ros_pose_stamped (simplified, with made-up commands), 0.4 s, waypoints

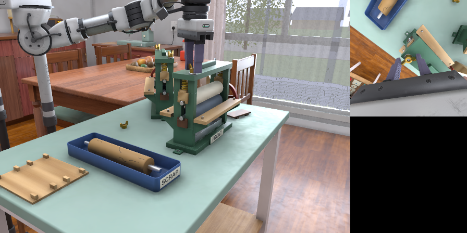R 813 -122 1097, 0 0 -100, -63 78 0, 40. Base. Camera 965 -887 1229, -24 91 -33, 97 26 1
pose: {position: {x: 0.8128, y: -0.1220, z: 1.0972}, orientation: {x: 0.335, y: -0.942, z: -0.002, w: 0.000}}
gripper: {position: 0.0396}
base: {forward: 0.0000, left: 0.0000, turn_left: 0.000}

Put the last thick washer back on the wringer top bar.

pose: {position: {x: 0.8127, y: -0.1220, z: 1.1012}, orientation: {x: 0.332, y: -0.943, z: -0.002, w: 0.000}}
gripper: {position: 0.0524}
